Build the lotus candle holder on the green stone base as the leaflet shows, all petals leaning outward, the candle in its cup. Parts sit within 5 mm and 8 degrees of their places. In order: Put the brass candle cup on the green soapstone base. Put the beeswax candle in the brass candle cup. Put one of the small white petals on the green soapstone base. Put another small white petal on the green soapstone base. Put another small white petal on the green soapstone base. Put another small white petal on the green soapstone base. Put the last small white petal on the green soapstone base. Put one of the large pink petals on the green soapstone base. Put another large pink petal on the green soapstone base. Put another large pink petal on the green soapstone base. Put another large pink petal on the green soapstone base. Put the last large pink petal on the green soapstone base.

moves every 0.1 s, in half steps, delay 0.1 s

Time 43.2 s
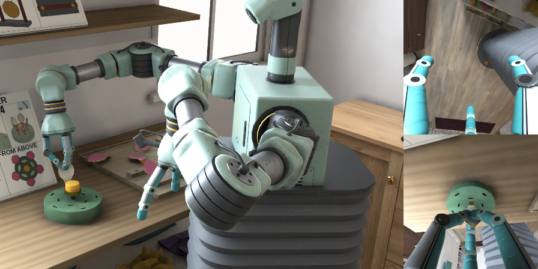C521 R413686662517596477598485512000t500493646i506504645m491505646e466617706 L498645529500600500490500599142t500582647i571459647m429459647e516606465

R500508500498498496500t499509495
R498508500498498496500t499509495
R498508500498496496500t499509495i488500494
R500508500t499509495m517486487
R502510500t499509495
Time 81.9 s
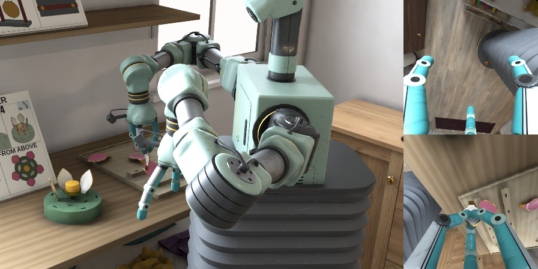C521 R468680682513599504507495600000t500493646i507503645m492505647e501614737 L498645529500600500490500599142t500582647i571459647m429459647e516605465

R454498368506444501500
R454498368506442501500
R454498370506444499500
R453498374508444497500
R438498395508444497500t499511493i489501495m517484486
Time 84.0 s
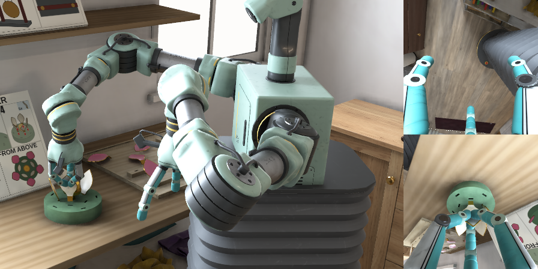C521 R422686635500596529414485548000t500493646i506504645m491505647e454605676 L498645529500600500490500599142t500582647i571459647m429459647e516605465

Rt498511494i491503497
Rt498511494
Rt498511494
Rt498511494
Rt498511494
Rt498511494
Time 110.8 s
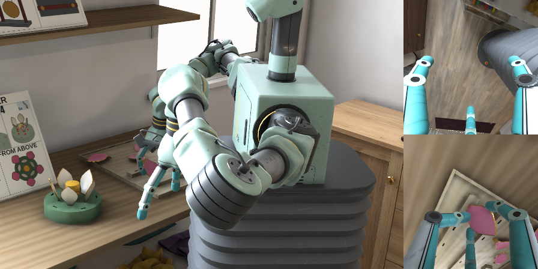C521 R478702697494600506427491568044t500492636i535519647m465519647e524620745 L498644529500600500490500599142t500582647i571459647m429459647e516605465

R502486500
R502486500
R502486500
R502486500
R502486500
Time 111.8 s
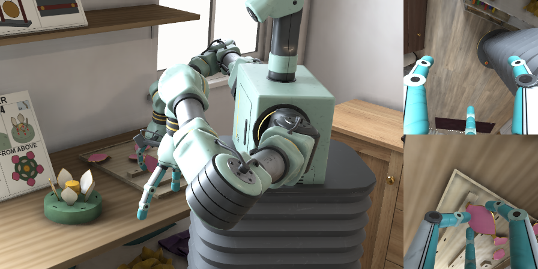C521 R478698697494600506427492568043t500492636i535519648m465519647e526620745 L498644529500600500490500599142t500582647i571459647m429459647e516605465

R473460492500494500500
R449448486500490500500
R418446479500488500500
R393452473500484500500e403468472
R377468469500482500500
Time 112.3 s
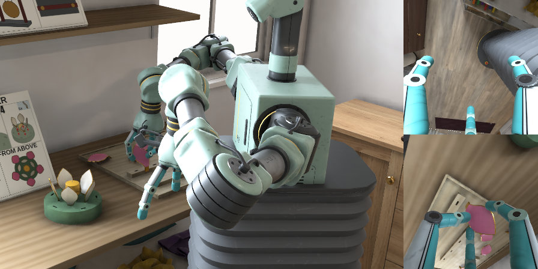C521 R469690695494600505424492564043t500492636i535519648m465519647e518617744 L498644529500600500490500599142t500582647i571459647m429459647e516605465

R373484467500480500500
R371494467498482500500
R369496468498482502500
R368496466498482502500 L504498500
R372496461500480502500
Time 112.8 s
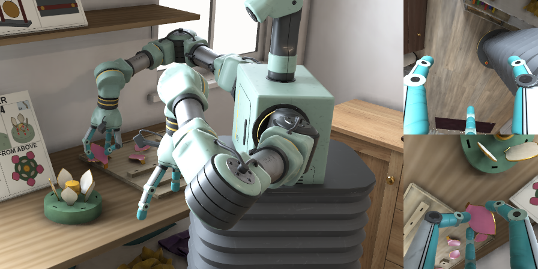C521 R435686687494600503414493551043t500492636i535519648m465519647e493611732 L498645529500600500490500599142t500582647i571459647m429459647e516605465

R383496448500480502500
R397496431500480502500
R417496407498482502500
R434498393498482502500
R451504398498484502500
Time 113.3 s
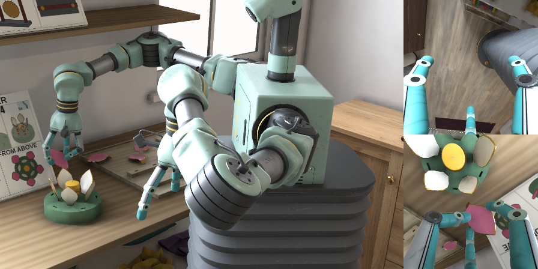C521 R410686671493600502407493537043t500492636i535519648m465519647e472610713 L498645529500600500490500599142t500582647i571459647m429459647e516605465

R463512417500488502500
R477516448500492502500
R490516475
hold
hold
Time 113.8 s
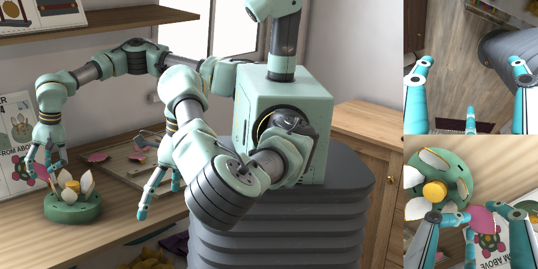C521 R403689657493600501405493530043t500492636i535519648m465519647e462613698 L498645529500600500490500599142t500582647i571459647m429459647e516605465

R502498502
hold
hold
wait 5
R508504499
R514512499498502502500
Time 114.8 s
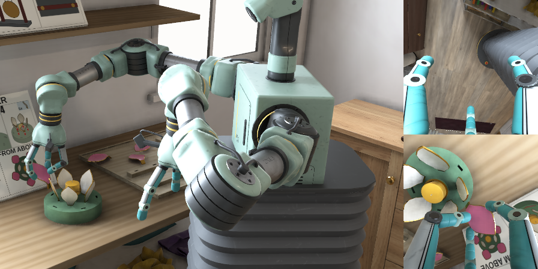C521 R403690657492600501405492530043t500492636i535519648m465519647e462613698 L498645529500600500490500599142t500582647i571459647m429459647e516605465

R516516499
R512514499498502502500
R508510499
R504508500
R504506500
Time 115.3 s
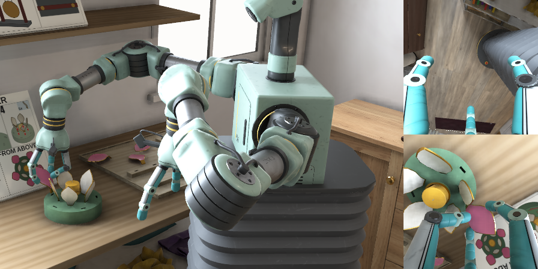C521 R405693656491600500405492531043t500492636i535519648m465519647e463615700 L498645529500600500490500599142t500582647i571459647m429459647e516605465

R504504500
R504502500
hold
hold
hold
hold
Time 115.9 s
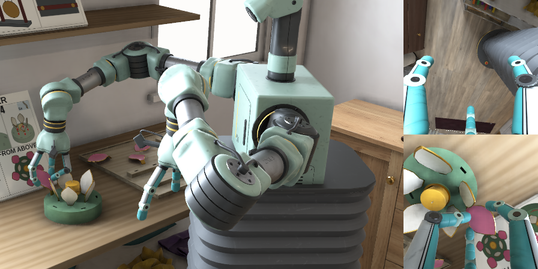C521 R405694656491600500405492531043t500492636i535519648m465519647e463616700 L498645529500600500490500599142t500582647i571459647m429459647e516605465

R502502500
R502508500
R502512500
R502510500
R502506500
hold
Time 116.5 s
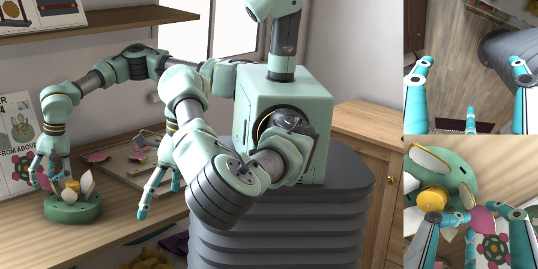C521 R405697656491600500405492531043t500492636i535519648m465519647e462617700 L498645529500600500490500599142t500582647i571459647m429459647e516605465

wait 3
Rt500507497i506503500m494503500
Ri507504501m494504501
Rt500507497i507504501m493504501
Rt500507497i503503500m496503500
Rt500507496i500501499m500501499
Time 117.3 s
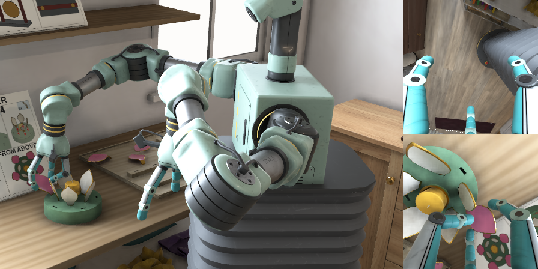C521 R405697656491600500405492531048t500498633i541522648m459522648e462618700 L498645529500600500490500599142t500582647i571459647m429459647e516605465

Rt500506496i500501499
Rt500506496i499500499
Rt500506496
Rt500508491
Rt500507494
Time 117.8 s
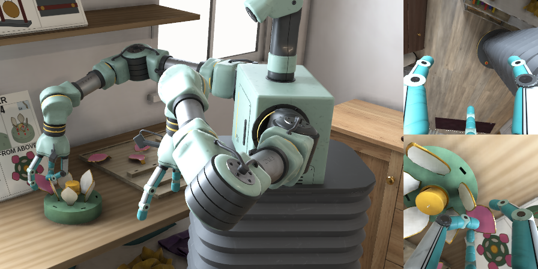C521 R405697656491600500405492531053t500509628i541523647m459523647e462618700 L498645529500600500490500599142t500582647i571459647m429459647e516605465

Rt500507494
Rt500507494
Rt500507494
R502496502t500506493
R502486502t500506493
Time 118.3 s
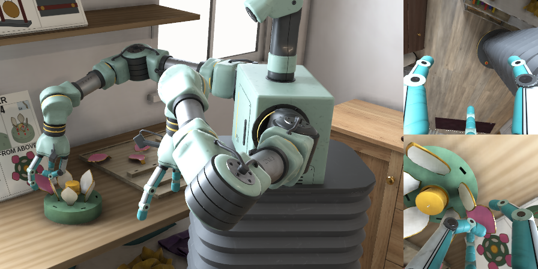C521 R405697656491600500405492531060t500520617i540523647m459523647e462618700 L498645529500600500490500599142t500582647i571459647m429459647e516605465

R504472502500502500500
R504450502t500503496
R505436506500506500500t500501497
R510438519500524498500
R519454538502546496500t500501498
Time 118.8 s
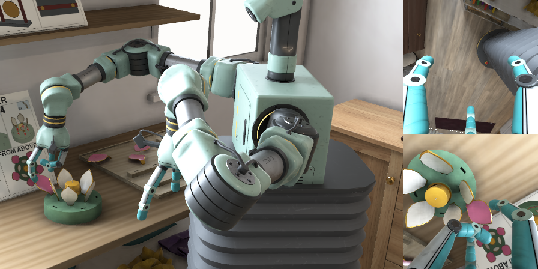C521 R405690656491600500406492532064t500526609i541523647m459523647e463613701 L498645529500600500490500599142t500582647i571459647m429459647e516605465

R529476560504570496500t500501498
R537492575506588495500t500501498
R541500583508598495500t500501498
R542502585508602497500t500501498
R544504584510602499500t500500498
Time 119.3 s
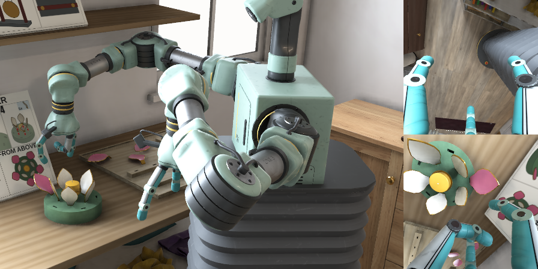C521 R412684670496600507438492578065t500528606i541523647m459523647e469610709 L498645529500600500490500599142t500582647i571459647m429459647e516605465

R542504585512602501500t500500498
R541504583514602503500t500500498
R541504583517602507500
R544504584519602508500
R542504585519602510500
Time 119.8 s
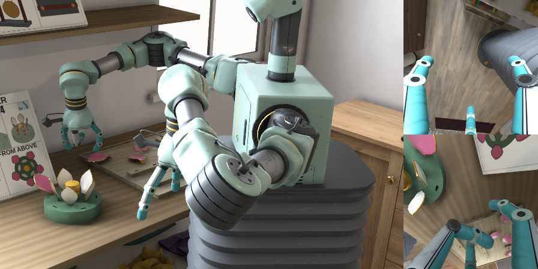C521 R421686690505599516515483597065t500528603i540523647m459523647e476611718 L498645529500600500490500599142t500582647i571459647m429459647e516605465

R541504583521600512500
R541502583523598514500
R541502583524598516500t500500499
R541502583526598518500
R542504585526598520500t500500501
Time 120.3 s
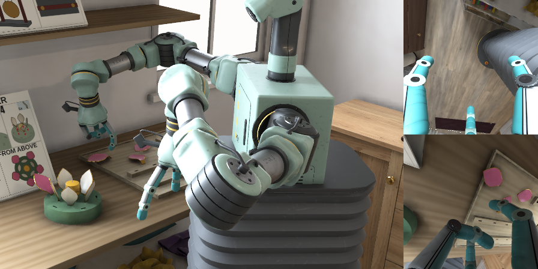C521 R431687710512596526582476551065t500528602i540523647m459523647e485614727 L498645529500600500490500599142t500582647i571459647m429459647e516605465

R544504584528596520500t500500501
R544504584530596521500
R541504583532594525500
R541504583535594527500
R541502583535594529500t500500499
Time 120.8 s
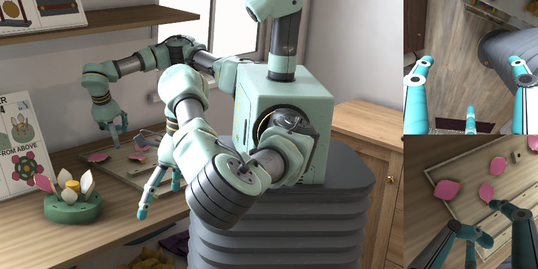C521 R441688730520592535596489473065t500528603i540523647m459523647e494616733 L498645529500600500490500599142t500582647i571459647m429459647e516605465

R541502583537592531500
R541504583539590531500t500500501
R541504583539588533500t500500501
R541506581541588534500
R541514579544586538500
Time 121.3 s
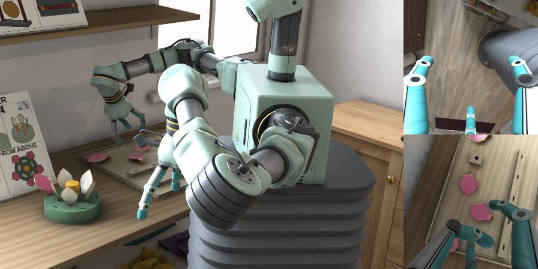C521 R450690751528586543550526417066t500528603i540523647m459523647e501620737 L498645529500600500490500599142t500582647i571459647m429459647e516605465

R539522577544584540500t500500499
R539534573544582540500e504518502
R534538567544578540500
R527534552537562533500
R519524534526542524500
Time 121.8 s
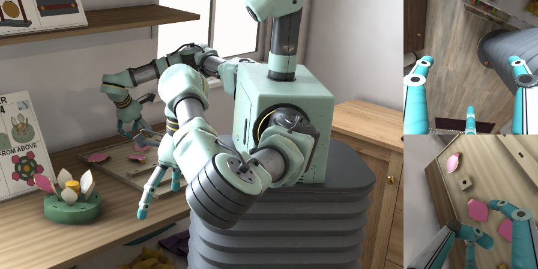C521 R459696769535579551477560423066t500528602i540523647m459523647e505623739 L498644530500600500490500599142t500582647i571459647m429459647e516605465

R512510517513522513500
hold
hold
hold
hold
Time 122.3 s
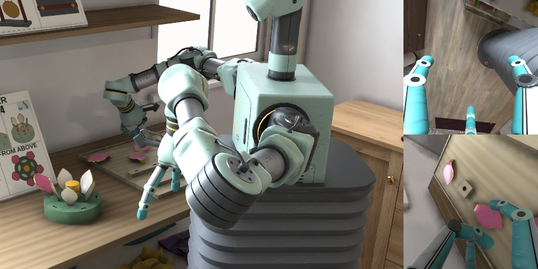C521 R462699774537576553457565437066t500528602i540523647m459523647e505626738 L498645530500600500490500599142t500582647i571459647m429459647e516605465

Rt500500501
R502496498
hold
R502494496
Rt500500499
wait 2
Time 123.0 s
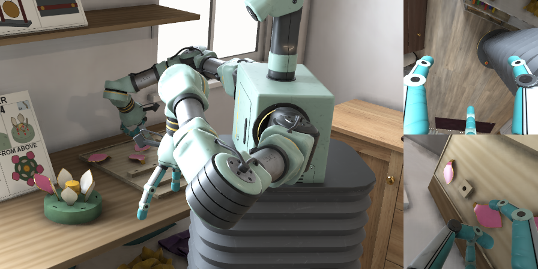C521 R462699774536576553457565437066t500528602i540523647m459523647e505625738 L498645530500600500490500599142t500582647i571459647m429459647e516605465

hold
Rt500500501
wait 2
Rt500500499
R502498498
R504502498500496500500
R504508496500492500500t500500501
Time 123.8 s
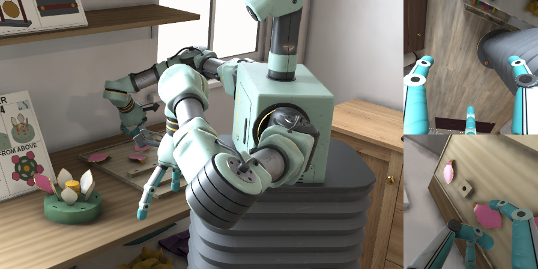C521 R462699774536576553457565437066t500528602i540523647m459523647e505626738 L498645530500600500490500599142t500582647i571459647m429459647e516605465

R506518495500490502500t500500501
R505528493502492502500
R506532495502494500500
R502530496
R500520498
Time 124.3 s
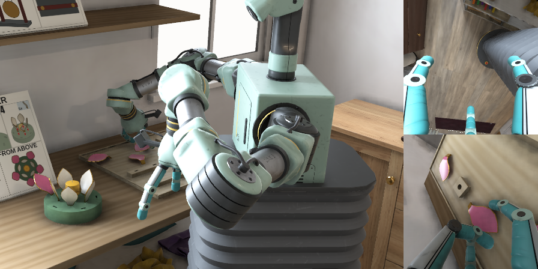C521 R462705773533576556461565435066t500528603i540523647m459523647e506627739 L498644530500600500490500599142t500582647i571459647m429459647e516605465

R502510498
hold
Ri500502500m500502500
Ri500504500m500504500
Ri501506499m501505499
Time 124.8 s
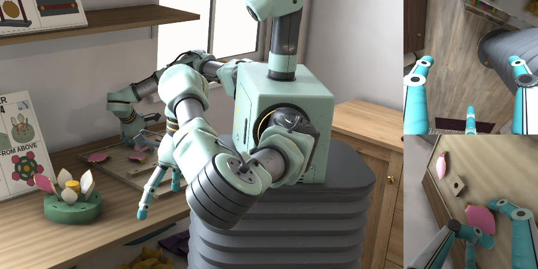C521 R462707773533576556461565435065t500528603i540522647m459522647e505629738 L498645529500600500490500599142t500582647i571459647m429459647e516605465

Ri501507499m501506499
Ri501508500
Rm501506500
R502500498i494496501m506496501
Ri492495501m507494501
hold
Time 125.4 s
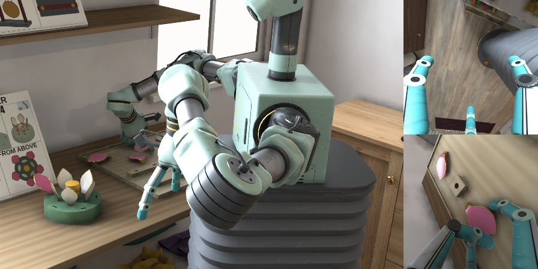C521 R462707773533576556461565435063t500528603i539522646m462523646e505629738 L498645529500600500490500599142t500582647i571459647m429459647e516605465

Ri495497501m505497501
Ri496498501
Ri495499500m505498500
Ri494498500
hold
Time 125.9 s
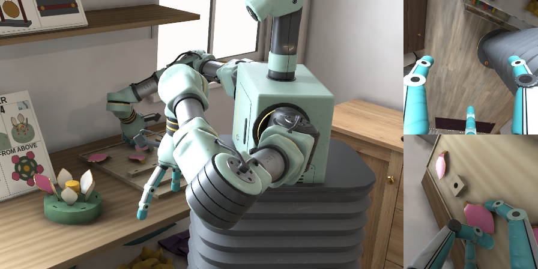C521 R462708773533576556461565435056t500528603i535518648m465519648e505629738 L498645529500600500490500599142t500582647i571459647m429459647e516605465

hold
hold
R502488498
R499478494498500502500
R494458480496500502500
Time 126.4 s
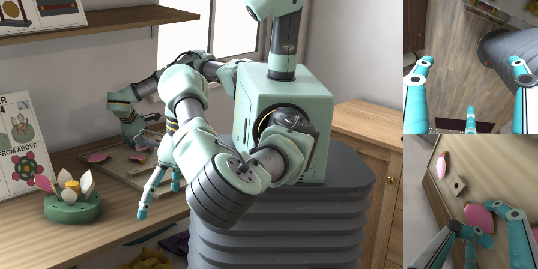C521 R462707773533576556461565435056t500528603i534518648m465518648e505629738 L498645530500600500490500599142t500582647i571459647m429459647e516605465

R486444461494500505500
R474432432489500507500
R466426411485502511500
R459422399483502512500
R459422395483502512500
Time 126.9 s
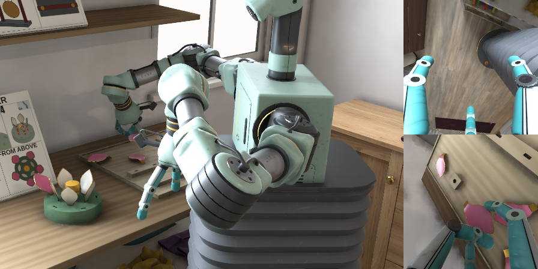C521 R456694759528582549457557430056t500528603i534518648m465518648e506623739 L498645530500600500490500599142t500582647i571459647m429459647e516605465

R456424393483500512500
R458424393483502512500
R458428391483502512500e460470479 Le500500500
R458436391481502512500e456466476
R456452385481500512500e451476472
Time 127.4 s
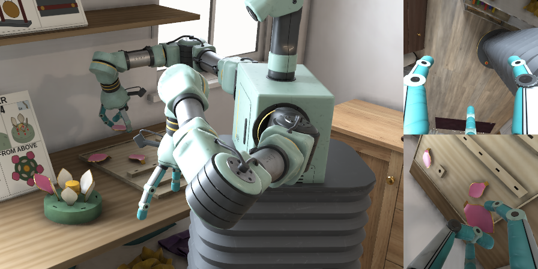C521 R446677734520591537452542423056t500528603i534518648m465518648e501618737 L498645530500600500490500599142t500582647i571459647m429459647e516605465

R453468382481502512500e445488467
R451484378481502512500
R451494376481502512500
R451498374481500512500
R451498374481500512500
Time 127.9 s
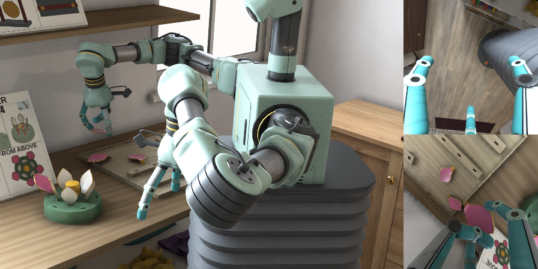C521 R434672705511597523448526419056t500528603i534518648m465518648e489615729 L498645529500600500490500599142t500582647i571459647m429459647e516605465

R449496374481502514500
R451496374481502514500
R451498374481502514500
R451498374481500512500
R451498374481500512500
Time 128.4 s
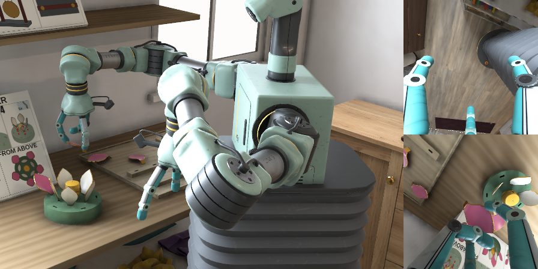C521 R421672675502600509445508417055t500528603i534518648m465518648e475619717 L498645529500600500490500599142t500582647i571459647m429459647e516605465

R451496376481500514500
R451498378481502514500
R455504381481502514500
R471524396481502512500
R490546415481500512500
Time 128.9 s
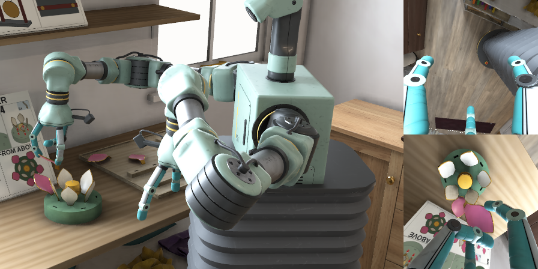C521 R409673646492600494444491417056t500528603i534518648m465518648e463625700 L498645529500600500490500599142t500582647i571459647m429459647e516605465

R509570443483500512500
R517580464487500509500
R517566484491500507500
R510542495
R504518500
